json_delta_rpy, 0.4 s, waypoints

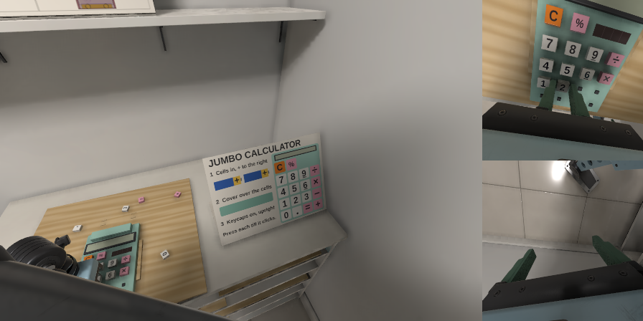R 40 -338 445, 1 0 -100, 62 79 0, 110. L 184 436 845, 1 0 -100, 49 -87 0, 26. Base. Head 12 41. Camera 113 18 1438, 74 16 -66, 21 -98 0

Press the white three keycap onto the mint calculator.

{"right": {"position": {"x": -0.1, "y": 0.1, "z": -0.1}}, "left": {"position": {"x": 18.1, "y": 6.9, "z": 22.5}, "rotation": {"roll": 0.0, "pitch": 0.2, "yaw": 4.9}, "grip": 0.35}, "base": {"forward": 0.0, "left": 0.1, "turn_left": 0.0}}
